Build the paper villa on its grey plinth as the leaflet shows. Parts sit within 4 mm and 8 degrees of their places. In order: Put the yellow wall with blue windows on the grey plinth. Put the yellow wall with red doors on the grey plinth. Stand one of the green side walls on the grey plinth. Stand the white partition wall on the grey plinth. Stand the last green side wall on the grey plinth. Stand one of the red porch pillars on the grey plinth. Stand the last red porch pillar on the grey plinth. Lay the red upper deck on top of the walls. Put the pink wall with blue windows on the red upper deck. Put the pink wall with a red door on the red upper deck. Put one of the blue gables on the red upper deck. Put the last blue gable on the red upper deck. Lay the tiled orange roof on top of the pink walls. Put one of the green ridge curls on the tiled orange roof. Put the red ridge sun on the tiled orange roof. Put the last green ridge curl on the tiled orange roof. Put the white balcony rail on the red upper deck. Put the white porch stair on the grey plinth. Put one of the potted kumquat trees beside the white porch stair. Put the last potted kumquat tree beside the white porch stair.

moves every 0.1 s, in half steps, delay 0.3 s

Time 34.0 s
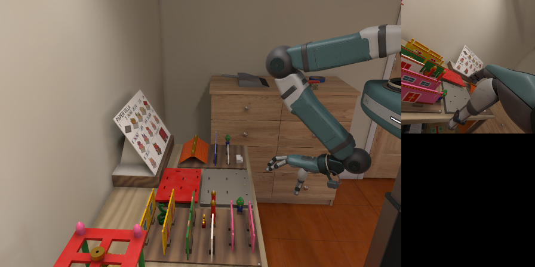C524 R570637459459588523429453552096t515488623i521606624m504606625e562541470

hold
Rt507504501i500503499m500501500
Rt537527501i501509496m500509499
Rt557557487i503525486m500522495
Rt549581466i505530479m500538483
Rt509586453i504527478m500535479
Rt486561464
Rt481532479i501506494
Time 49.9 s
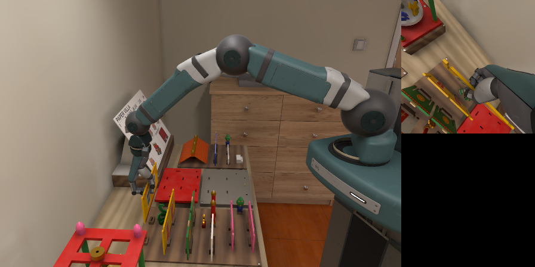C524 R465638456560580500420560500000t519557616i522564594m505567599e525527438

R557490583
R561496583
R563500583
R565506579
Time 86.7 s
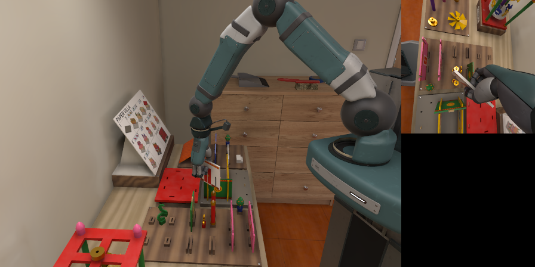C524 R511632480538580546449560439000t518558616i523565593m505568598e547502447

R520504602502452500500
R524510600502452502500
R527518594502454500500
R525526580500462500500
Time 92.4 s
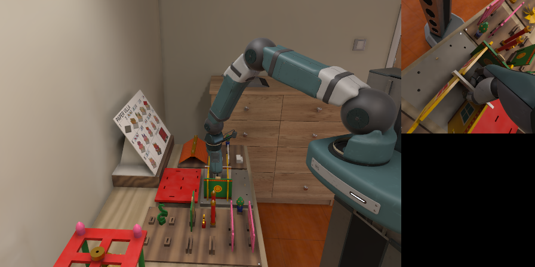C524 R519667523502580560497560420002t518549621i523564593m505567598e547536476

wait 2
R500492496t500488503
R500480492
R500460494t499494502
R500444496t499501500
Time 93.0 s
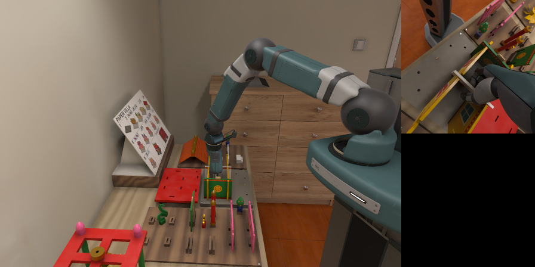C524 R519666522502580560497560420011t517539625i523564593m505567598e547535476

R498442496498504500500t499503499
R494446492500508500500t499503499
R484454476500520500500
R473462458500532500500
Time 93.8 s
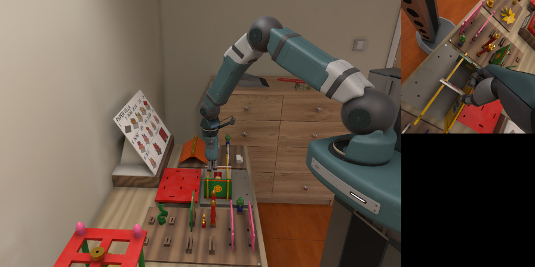C524 R514648513516580558479560423012t515539625i523564593m505567598e547520467

R467492435500554500500
R469494434500554500500
R471496434500556500500
R473498434500556500500
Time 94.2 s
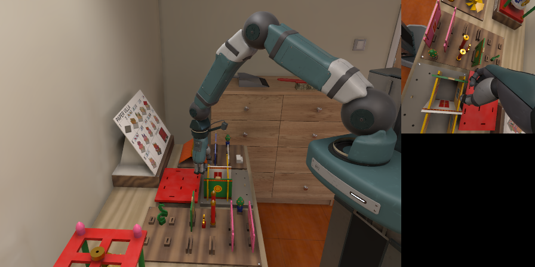C524 R507645498538580547451560437012t515539625i523564593m505567598e542517459

R477502436500556500500
R479506436500558500500
R479508436500556500500
R481512438500554500500
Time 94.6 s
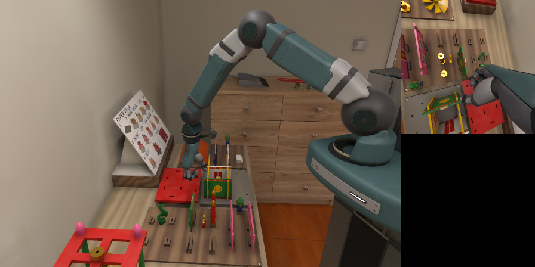C524 R502645483554580528429560463012t515539625i523564593m505567598e538516453

R485516446500550500500
R489520458500542500500
R494520472500526500500
R498520484500514500500
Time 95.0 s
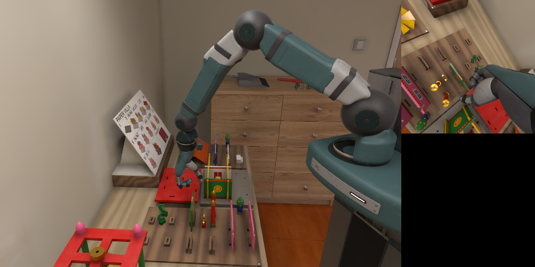C524 R498647469560580504421560494012t515539625i523564593m505567598e535516448

R500512494
R500504498500502500500
hold
hold
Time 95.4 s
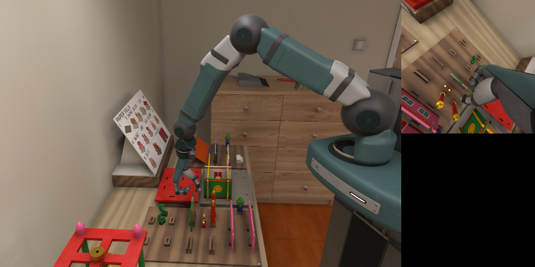C524 R497651464561579496421561505012t515539625i523564593m505567598e533519447

R500512500
R500528502
R500542502
R500550500
R502552500
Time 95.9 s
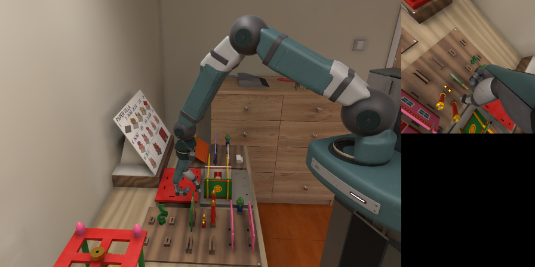C524 R497653464561579496421561505012t515539625i523564593m505567598e532521447

R500548500
R502530500500498502500
R504512500500496502500
R508504500500494502500
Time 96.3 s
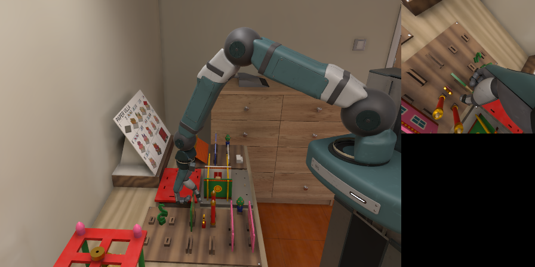C524 R497664464561579496421561505012t515539625i523564593m505567598e529529449

R506502500500492500500
hold
hold
Rt503517493
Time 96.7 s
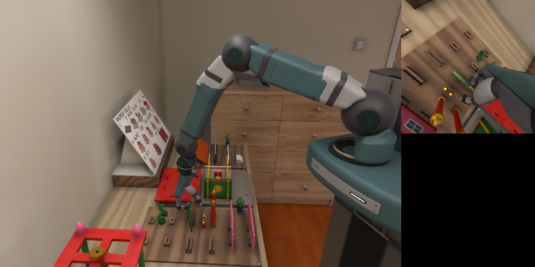C524 R498667464560580498420560502012t515539625i523564593m505567598e528530449

R502498500t504519492
Rt503517492
Rt502511493
R500500500
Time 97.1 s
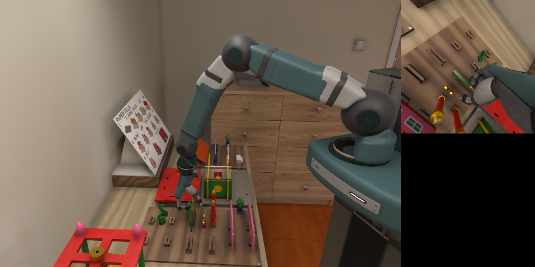C524 R498667465560580499420560501003t517548622i523564593m505567598e529530449

hold
Rt501506496
hold
hold
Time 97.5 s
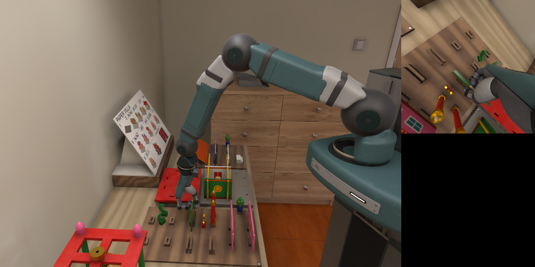C524 R498666465560580499420560501000t519558616i523565593m505567598e529530449

R500490500t501506496
R500478500
R500470500
R500464500
R500450506500496500500
R500434514500490500500
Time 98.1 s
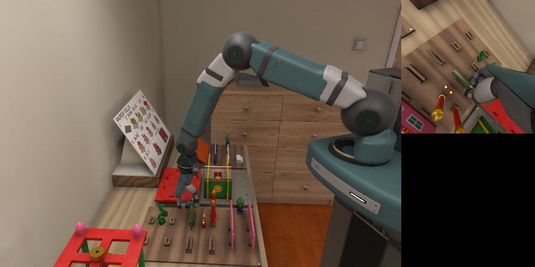C524 R499663465560580499420560501000t519558616i523565593m505567598e530527449

R502424532500480500500
R505420552500468500500
R507430566500460500500
R509442576500454500500
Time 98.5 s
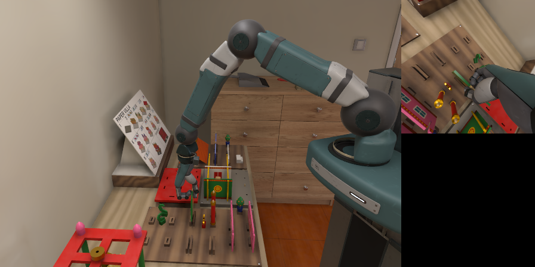C524 R498651467560580503420560497000t519558616i523565593m505567598e535517448

R511452580500452500500
R513460582500452500500
R517470582500450500500
R519476584502450500500
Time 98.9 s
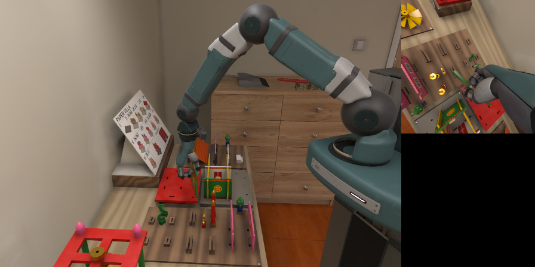C524 R500637483556580521425560473000t519558616i523565593m505567598e541511452

R521480584502452500500
R525482586502452500500
R529488588502450500500
R531492588502450500500
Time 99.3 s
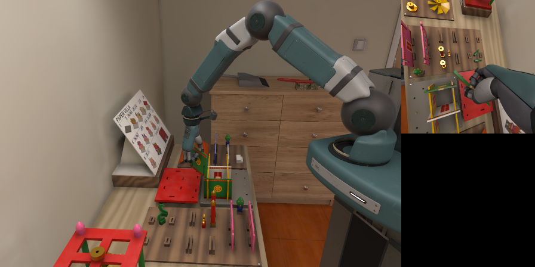C524 R504631502544580541439560448000t519558616i523565593m505567598e546511458

R533496587502452500500
R537500589502452500500
R539510589502452500500
R541518585502452500500
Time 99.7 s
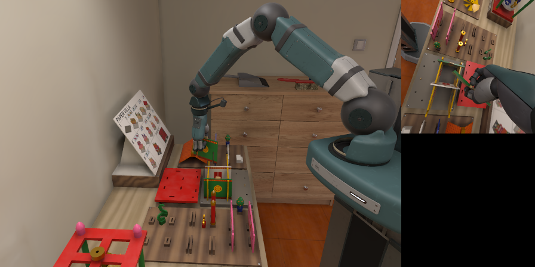C524 R510628524524579556466561428000t519558616i523565593m505567598e551513466

R537526571502460500500
R529532556502470500500
R517530534500482500500
R506524514500492500500
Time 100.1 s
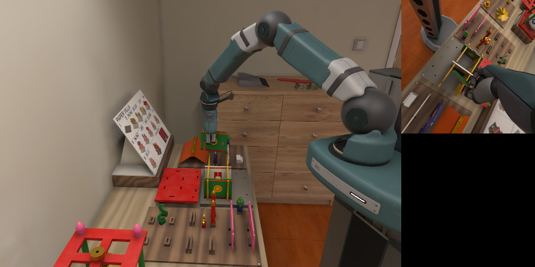C524 R518632542504579562492562422000t519558616i523565593m505567598e556520475

R502514504
hold
hold
R500508498
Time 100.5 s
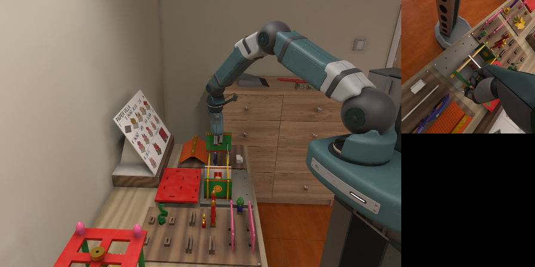C524 R520637547499579562499562421000t519558616i523565593m505567598e557525478

R502516498500502500500
R502518498
R502516498500502500500
R500514498
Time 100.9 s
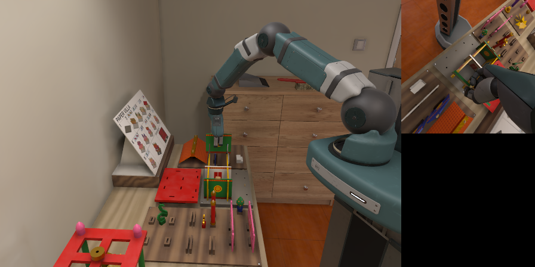C524 R520639547499578562498562422000t519558616i523565593m505567598e556526478

R500512500
hold
hold
hold
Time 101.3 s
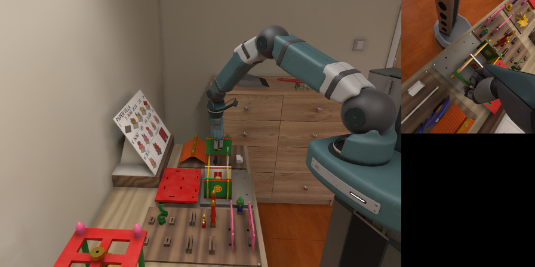C524 R520642546500578562497562422000t519558616i523565593m505567598e556528479

R500512500
R500524500
R500532500
R500534500
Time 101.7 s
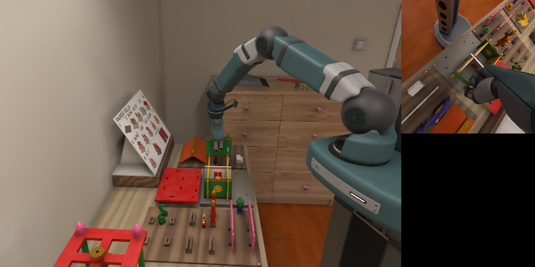C524 R520643546500578562497562422000t519558616i523565593m505567598e556529479

R500534498
R500526500500500500500
R500520500
R500514500
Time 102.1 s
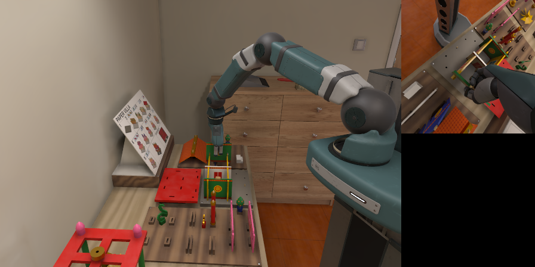C524 R520650547500579562497562421000t519558616i523565593m505567598e555534481

hold
R500502500
hold
hold
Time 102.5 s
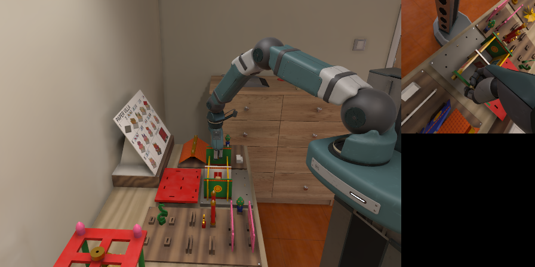C524 R520654547500579562498562421000t519558616i523565593m505567598e554536482

R500510500
R500522500
R500530500
R500532500
R500528500
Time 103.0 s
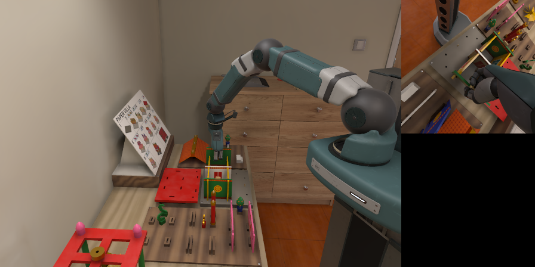C524 R520656547500579562497562421000t519558615i523565593m505567598e554538482

R500522500
hold
hold
R500500500
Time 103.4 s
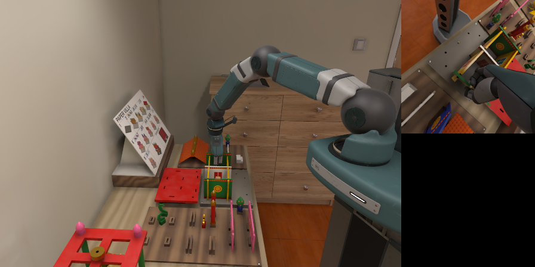C524 R520662547500579562497562421000t519558615i523565593m505567598e554543483

hold
Rt500501500
R500504500
R500508500
R500508500t500501500
R500506500
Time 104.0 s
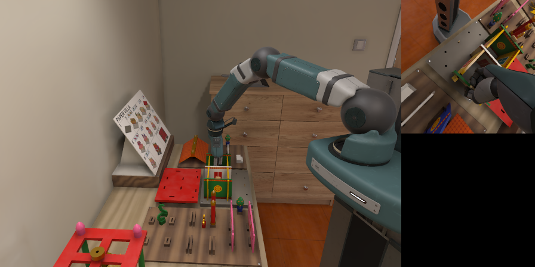C524 R520663547500579562497562421000t519557616i523565593m505567598e553544483

Rt501500500
hold
hold
Rt500496502
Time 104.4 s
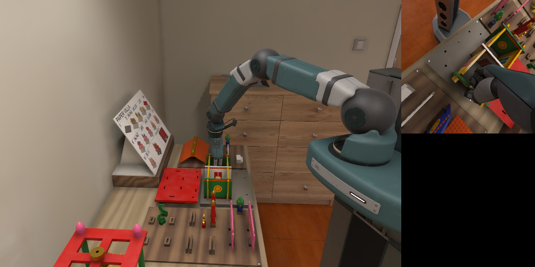C524 R520664546500579562498562421000t519556617i523565593m505567598e553545483

hold
Rt500496502
Rt500496502
Rt500496502
Rt500496502
Rt500496502
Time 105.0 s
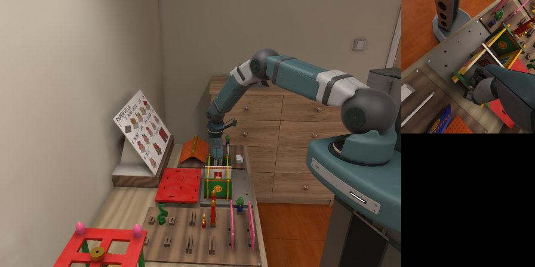C524 R520664546500579562497562421000t519552619i523564593m505567598e553545483

Rt500496502
Rt500496502
Rt501496502
Rt501496501
Rt501496501
Rt501485504
R500496496
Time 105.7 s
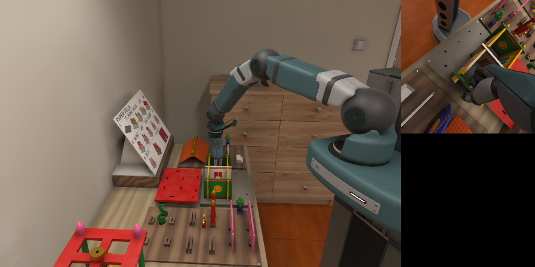C524 R520664546500579562497562421007t520544623i523564593m505567598e553545483

R502488492t500490502
R502476492t499498500
R500466496t497505499
R500458498t496507498
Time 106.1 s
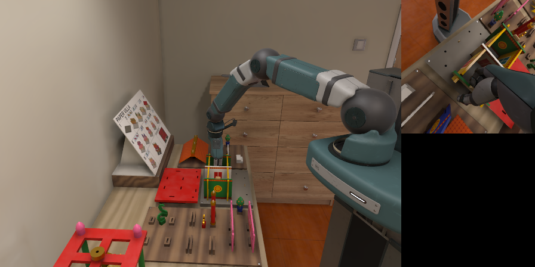C524 R520663546500579562497562421020t521530627i523564593m505567598e553543483

R500458498t496507498
R500468500t497505498
R500480500
R500490500t500502500
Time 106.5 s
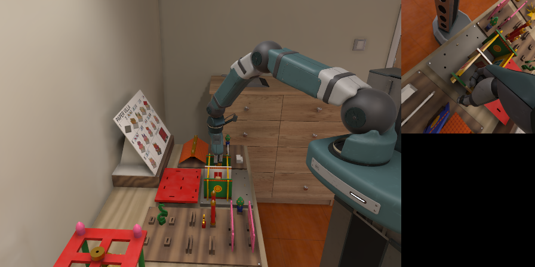C524 R520654545500579562497562422015t517536625i523564593m505567598e554536481

Rt500501500
Rt500501500
hold
hold
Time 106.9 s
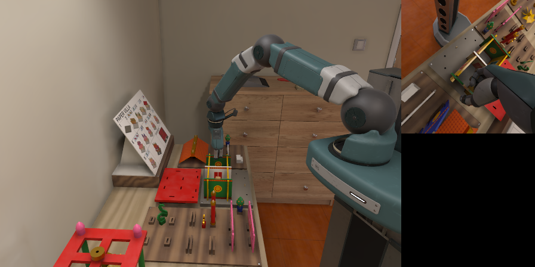C524 R520652545500579562498562421012t515539625i523564593m505567598e555534481

Rt500495501i500502509m500501502
Rt499479503i499513525m500508512
Rt500462501i499531529m500522522
Rt500457498i499534519m499532522
Rt501468496i499526505m499529513
Rt500483496
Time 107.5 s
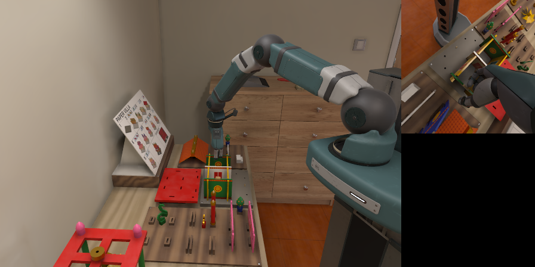C524 R520652545500579562498562421044t515519627i522580620m505576612e554534481

Rm500507501
hold
hold
hold
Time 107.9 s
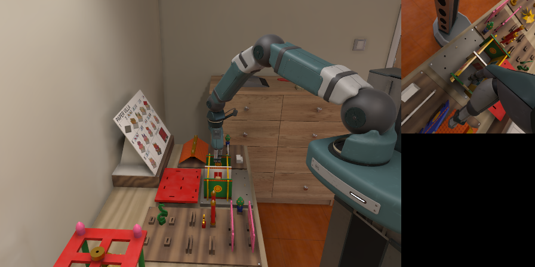C524 R520652545500579562498562421096t515488623i521604625m504606626e554534481

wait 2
R498488494500504500500t500517502i500488501m500488500
R496476484502510502500
R489472466504522504500t500515501i500489500m500489500
R481472448506534508500t500510499i500492499m500489499
R475476434508544510500t500511500i500490500m500489500
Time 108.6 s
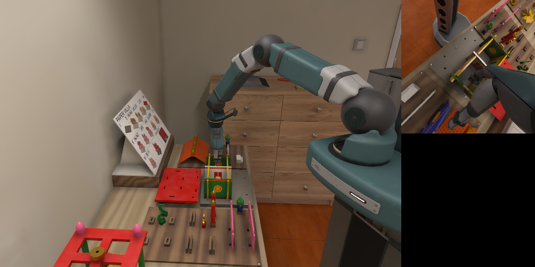C524 R520650544501578562496562422086t515496624i521596626m504599626e554531480

R475480426506550514500t500513500i500489500m500488500
R477484422506552516500t500512500i500489500m500488500
R479486420504554518500i500489500m500488500
R481488420502554518500t500506499i500495499m500497499
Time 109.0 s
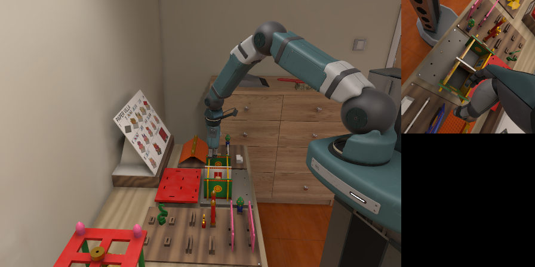C524 R516644532514576564470565430058t515512624i521584626m504585625e552520472

R483490422500554520500t500501500i500496500m500496500
R485492422498554522500t501507499i500493499m500496499
R485492422496554524500t502518495i500486497m500492498
R487494422494554524500t500503500i500497500m500499500
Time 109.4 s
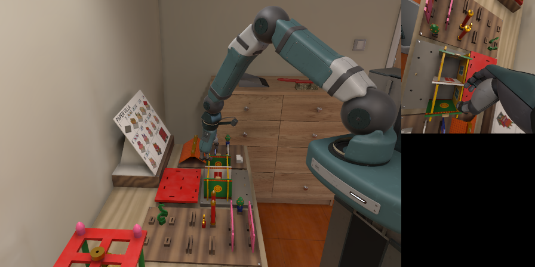C524 R513642515528577557437560450036t515522624i521573625m504574625e550511463

R491494424492554526500t499493501i500506501
R493496426492552528500
R497498426490552528500
R499498426486552528500
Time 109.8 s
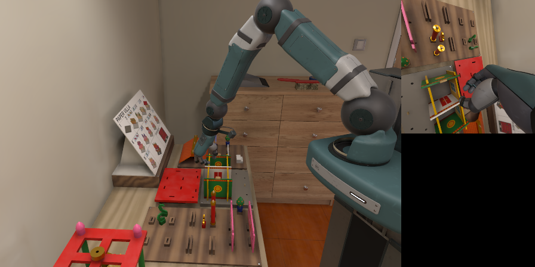C524 R511640498534584542413545480021t516531623i521565624m504569624e550505456

R501500428484550528500
R503502428482550530500
R505504430480550530500
R507508432480548532500
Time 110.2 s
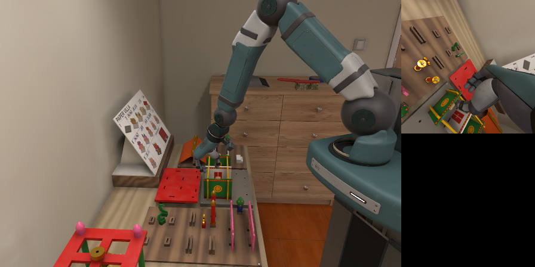C524 R510640482527593523404525514033t515523624i521571625m504571625e550501450

R509510434478544530500
R509514442480538526500
R507516454482530522500
R506518468488520516500
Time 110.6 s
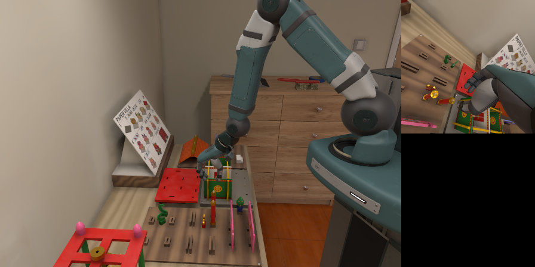C524 R511641466509600502411507546034t515523624i521571625m504571625e548501446

R504518482492512508500
R502512492
hold
R500500498500500500500
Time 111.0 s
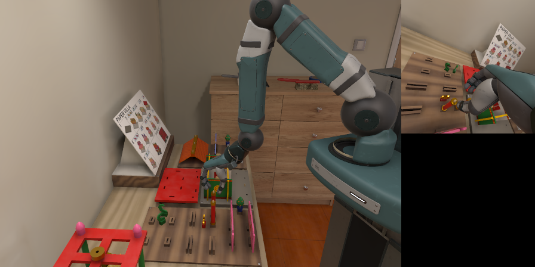C524 R512645457493599490422501562034t515523624i521571625m504571625e543505446

hold
R498502500
R498512502
R500526500
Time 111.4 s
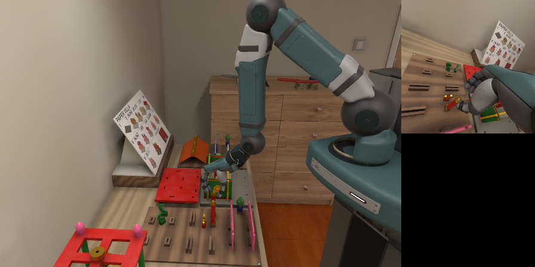C524 R512646456493599489422501563034t515523624i521571625m504571625e542506446

R500538500
R498540500500500502500
R498536500
R500528500
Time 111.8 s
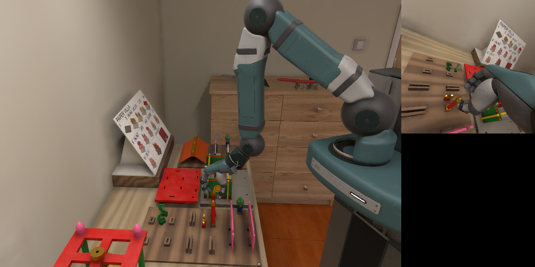C524 R512650456493599489422501563034t515523624i521571625m504571625e539511448

R500516500
hold
hold
hold
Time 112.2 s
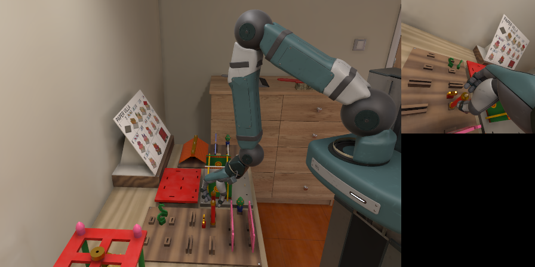C524 R512657456492599489422501563034t515523624i521571625m504571625e535517449

Rt500511500i500489500m500489500
hold
Rt500511500i500488500m500488500
Rt500502500i500494500m500495500
Ri500498499m500499499
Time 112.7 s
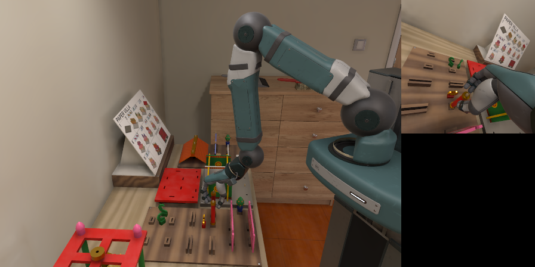C524 R512657456492599489422501563023t515528624i521566626m504565625e535517449

Rt501509497i500495498m500498498
Rt502518493i500492496m500496497
Rt501513496i500494498m500497499
Ri499493497m501494498
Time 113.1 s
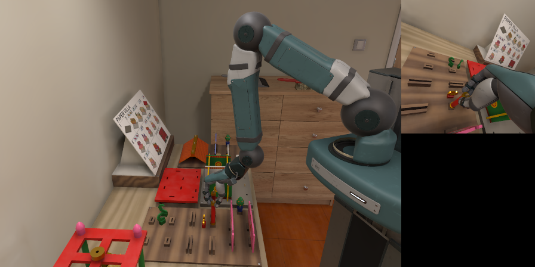C524 R512657456492599489422501563014t515531624i521559625m504560625e535517449

Ri499493498
hold
Rt501512497
hold
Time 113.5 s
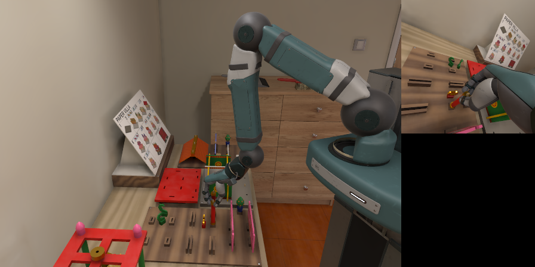C524 R512657456492599489422500563010t516534623i521558624m504560625e535517449

R500494500
R500484500
R500474500
R500462500
